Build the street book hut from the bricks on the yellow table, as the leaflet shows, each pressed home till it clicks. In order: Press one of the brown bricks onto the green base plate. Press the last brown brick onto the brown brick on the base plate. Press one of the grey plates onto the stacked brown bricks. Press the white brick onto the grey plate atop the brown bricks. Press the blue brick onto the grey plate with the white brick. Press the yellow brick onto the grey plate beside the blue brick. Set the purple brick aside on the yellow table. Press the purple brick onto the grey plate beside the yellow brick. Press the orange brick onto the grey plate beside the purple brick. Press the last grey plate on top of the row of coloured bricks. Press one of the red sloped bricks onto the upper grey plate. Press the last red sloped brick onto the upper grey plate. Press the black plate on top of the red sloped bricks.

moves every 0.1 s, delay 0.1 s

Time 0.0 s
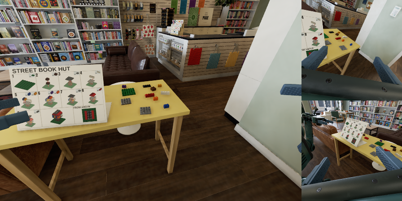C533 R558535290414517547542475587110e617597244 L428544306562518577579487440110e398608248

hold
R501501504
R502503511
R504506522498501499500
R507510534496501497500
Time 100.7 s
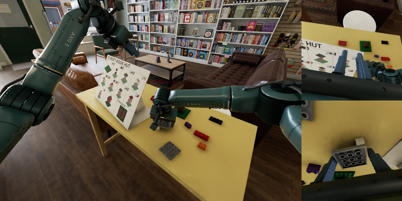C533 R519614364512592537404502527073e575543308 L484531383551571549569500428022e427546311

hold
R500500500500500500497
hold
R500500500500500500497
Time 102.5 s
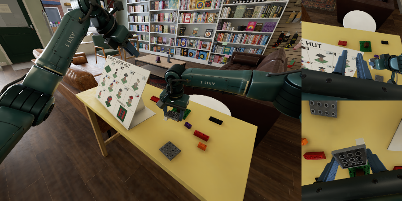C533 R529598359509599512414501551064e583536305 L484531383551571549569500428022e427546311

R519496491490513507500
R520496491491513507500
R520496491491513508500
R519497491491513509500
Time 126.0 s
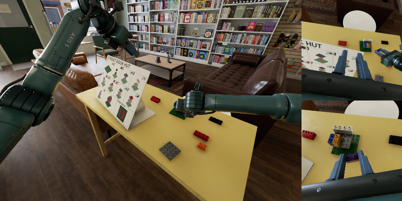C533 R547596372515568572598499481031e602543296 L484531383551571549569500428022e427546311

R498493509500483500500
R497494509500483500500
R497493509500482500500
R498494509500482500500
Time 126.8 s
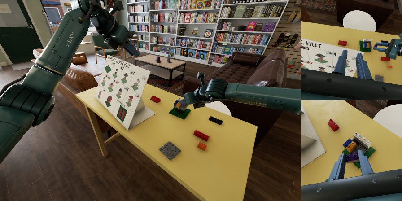C533 R545591380476569568594498535031e610540290 L484531383551571549569500428022e427546311

R498496508500482500500
R499496509500481500500
R499498509500481500500
R499500508500482499500
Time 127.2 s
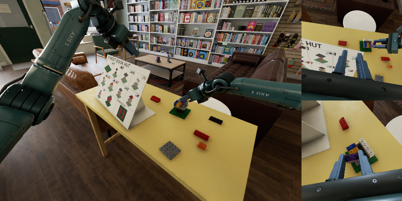C533 R544589384458569559581499559031e609540290 L484531383551571549569500428022e428546311

R499502507501483500500
R499504506501485500500
R499507504500489500500
R499508502500494500500
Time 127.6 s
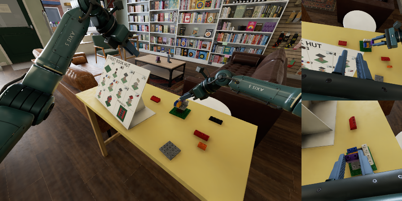C533 R544590388445569547564499577031e606547293 L484531383551571549569500428022e427546311

R500507501500497500500
hold
hold
hold
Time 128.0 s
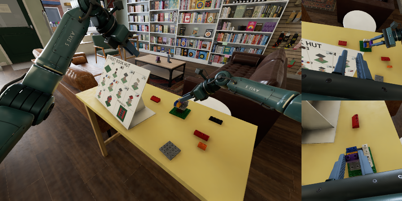C533 R544593388442569543559499581031e604550295 L484531383551571549569500428022e428546311

R500502499
R501504498
R501506498
R501508499
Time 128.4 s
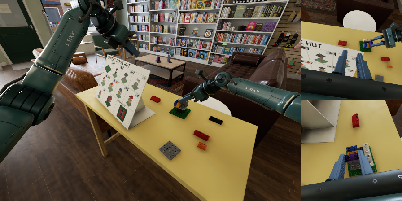C533 R544594388442569543559499581031e604550294 L484531383551571549569500428022e428546311

R500509501
R499508502
R498507501
R499507500
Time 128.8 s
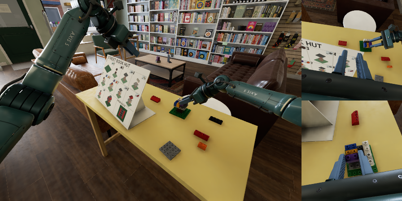C533 R544597388442569543559499581031e604552295 L484531383551571549569500428022e428546311

R500507500
R500505500
hold
R500501500
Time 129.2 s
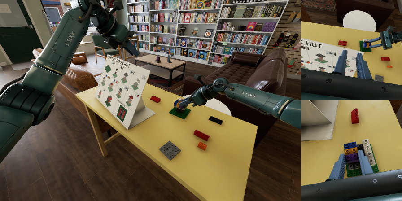C533 R544600388442569543559499581031e603553295 L484531383551571549569500428022e428546311

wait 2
R500502500500500499500
R500504500
R500506500
R500507500
R501507500499500499500
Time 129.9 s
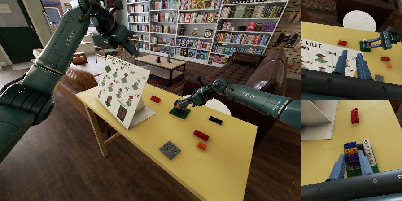C533 R544600388442569543559498581031e603554295 L484531383551571549569500428022e428546311

hold
R500504500
R500502500500500500500
R500501500
hold
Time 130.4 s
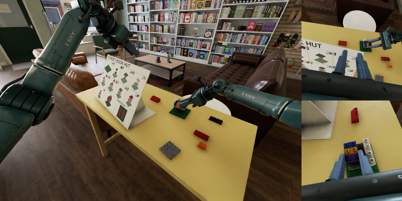C533 R544601388442569543559498581031e603554295 L484531383551571549569500428022e428546311

hold
R500501500500500500510
R500501500500500500508
hold
hold
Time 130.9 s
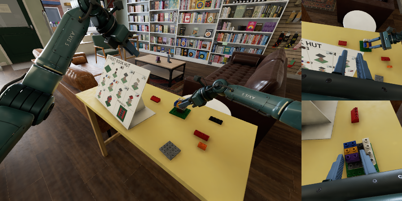C533 R544601388442569543559498581039e603554295 L484531383551571549569500428022e427546311

R500495500
R500488500
R502482495500503500500
R504479485500507500500
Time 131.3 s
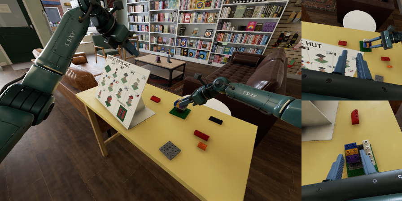C533 R544597388442569544559498581039e604553295 L484531383551571549569500428022e428546311

R507484478500512500500e525477481
R508495477501516501500e523476479
R507503477501518501500e520481479
R506507477501519501500
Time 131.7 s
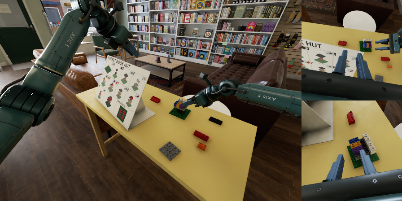C533 R547593379452568555574497567039e613544287 L484531383551571549569500428022e427546311

R506506477501519502500
R506505477501519502500
R506506479501519501500
R505505480501519501500
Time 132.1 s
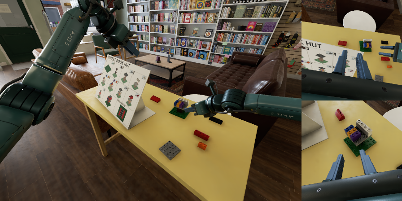C533 R549595368468566568590498544039e619540280 L484530383551571549569500428022e428546311

R505504480501519501500
R505503481501519500500
R505503481500518500500
R504502480499518500500
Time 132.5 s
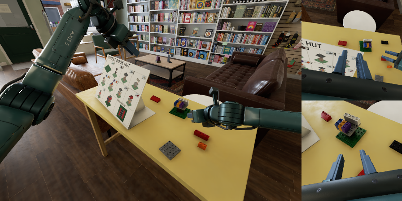C533 R551596359488565576599498517039e620545278 L484531383551571549569500428022e428546311

R504501480498519500500
R504502480498519500500
R505502481498518500500
R504501481498518500500
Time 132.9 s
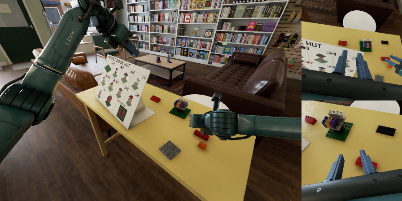C533 R553597350510566575599499488039e618547282 L484531383551571549569500428022e428546311

R504502481497518500500e485499515
R504502481497518500500
R504502481498519500500
R503504481498518501500
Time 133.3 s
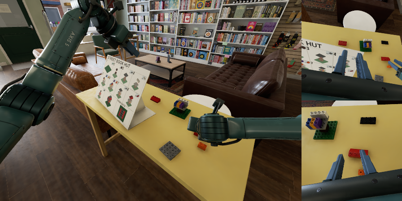C533 R555598341529568567592499461039e612548288 L484531383551571549569500428022e427546311

R502505482498516501500e486497512
R502507483498514500500e486491512
R502508488499511500500e489493509
R501510493499506500500e493497506
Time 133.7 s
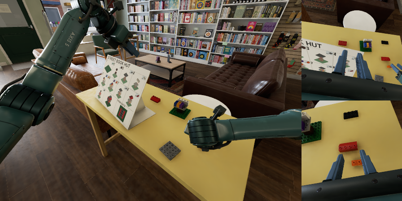C533 R556600334543570557581498441039e606547293 L484531383551571549569500428022e428546311

R501508497500503500500e496498503
R500504499
hold
hold
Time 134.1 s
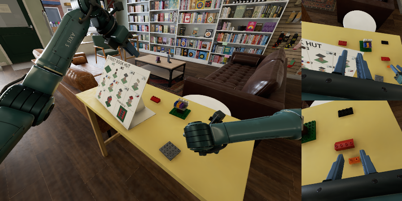C533 R556603332546570555578498437039e604546295 L484531383551571549569500428022e427546311

hold
R500504500500499500511
R500509500e500498501
R500513500
R500515500500499500500e497498502 Le500500501
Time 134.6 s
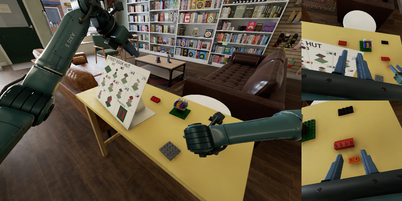C533 R556606332545570555579498438047e603547295 L484532383551571549569500428022e427547311

R500516500
R500513501
R500510500
R500506500
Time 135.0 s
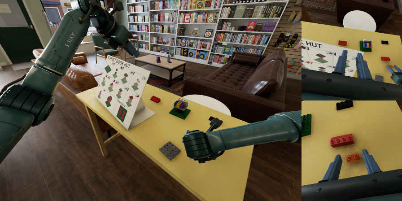C533 R556612332545570556579498439050e602548296 L484531383551571549569500428022e427546311

hold
hold
hold
R500500500500500500460
R500500500500500500460
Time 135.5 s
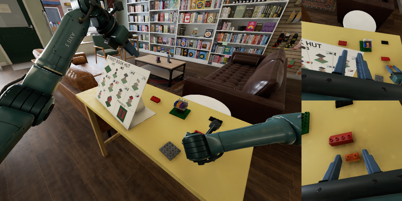C533 R556613333545570556579498439050e602548296 L484531383551571549569500428022e427546311

R500500500500500500460
R500500500500500500464
hold
hold
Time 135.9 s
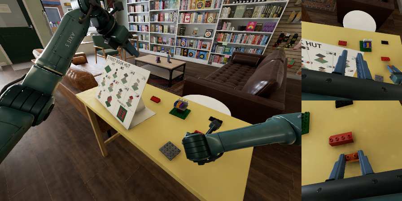C533 R556613333544570556579498439031e602548296 L484531383551571549569500428022e427546311

R500496500
R500489500
R500482504500496500500
R499477510500490500500
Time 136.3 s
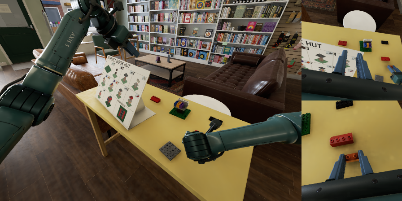C533 R556611332544570556579498439031e602547296 L484531383551571549569500428022e427546311

R498477515500485500500
R496481518500483500500
R496485519500482501500e514486486
R496488520500482501500
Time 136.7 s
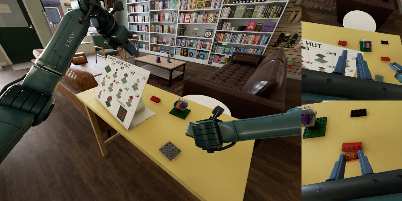C533 R555602339532570563590498456031e608541291 L484531383551571549569500428022e427546311

R497489520500482500500
R497491521500482500500
R496491521500482500500
R496491520500482500500
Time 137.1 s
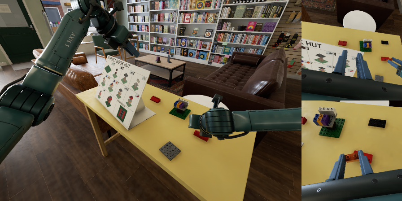C533 R553597348514571569598498483031e614537285 L484531383551571549569500428022e427546311

R496492520500482500500
R496493520500482500500e506495492
R496493520500482501500e503493494
R496493520500482501500
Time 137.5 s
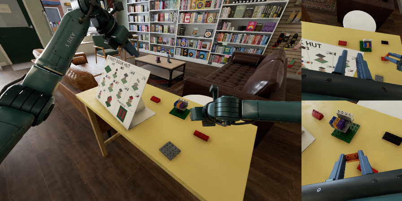C533 R552594357494571570599498510031e618536281 L484531383551571549569500428022e427546311

R496494520500482500500
R496495520500482500500
R496496520500482500500
R497496520500482500500
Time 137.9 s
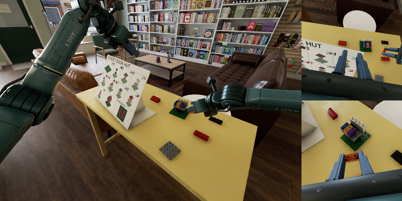C533 R550591366475572565593499537031e618534280 L484531383551571549569500428022e427546311

R497496520500482499500
R496497520501482499500
R496498519501481500500
R497499519500481500500
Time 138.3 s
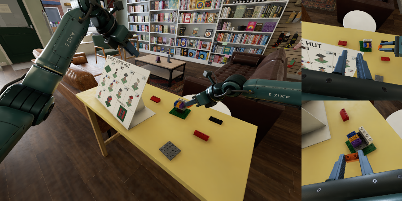C533 R549589375459572557580498560031e615535284 L484531383551571549569500428022e427546311

R498501519500483500500
R497504518501486500500
R498508514501490500500
R499509509501495500500
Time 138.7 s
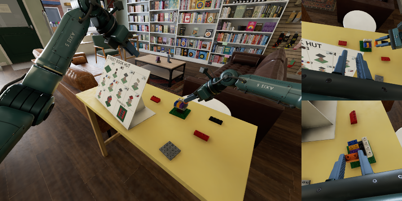C533 R548590383446572544562498578031e609543291 L484531383551571549569500428022e427546311

R500507504
R500504501
R500501500500500500500
hold
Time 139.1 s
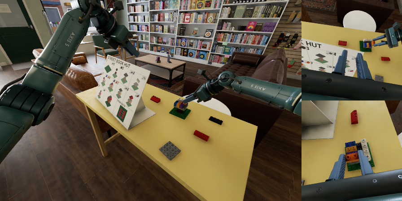C533 R547593386444572542559498581031e606546293 L484531383551571549569500428022e427546311

hold
R501502499
R501504498500499500500
R501506498
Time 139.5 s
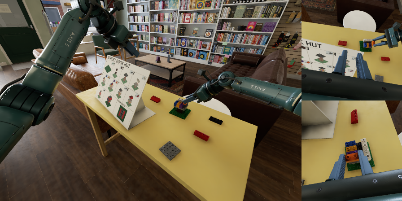C533 R548594386444572542558498581031e606546293 L484531383551571549569500428022e427546311

R500507499
R499508500
R499509501
R499508502e498500501
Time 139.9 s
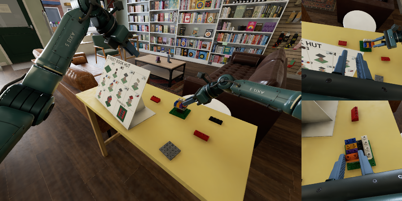C533 R547597385444572542558498582031e606548293 L484531383551571549569500428022e427546311

R499507501
R499506500
R499505500
hold
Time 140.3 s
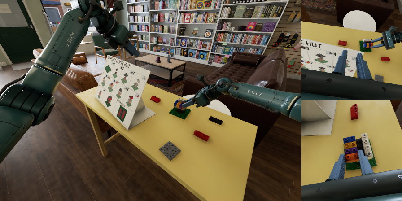C533 R547600386444572542558498582031e606548293 L484531383551571549569500428022e427546311

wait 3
R500501500
R500503500
R500505500
R500507500499500500500
R500508500
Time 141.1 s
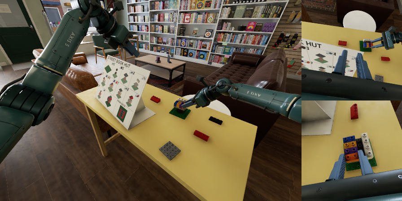C533 R547601386444571542558498582031e606549294 L484531383551571549569500428022e427546311

R501506500499500499500
hold
R500504500
R500502500499500500500
R500501500
R500501500500500500500
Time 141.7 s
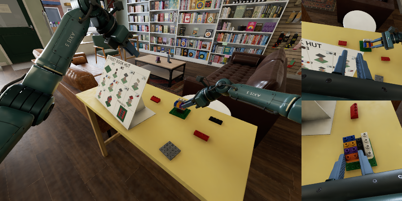C533 R547601386444571542558498582031e605549294 L484531383551571549569500428022e427546311

hold
hold
R500501500500500500510
R500501500500500500508
hold
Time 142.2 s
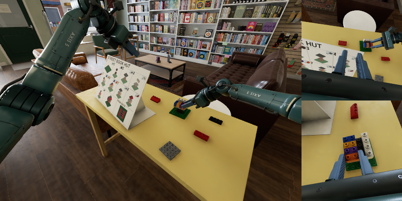C533 R547601386444571542558498582036e606549293 L484531383551571549569500428022e427546311

hold
R500495500
R500488500
R499481495500503500500
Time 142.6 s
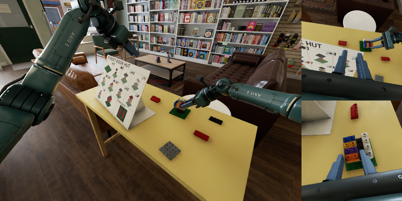C533 R547600386444571542558498582039e606549293 L484531383551571549569500428022e427546311

R495476486499508499500
R493479481499513499500
R492488479500517500500
R493497479500519500500
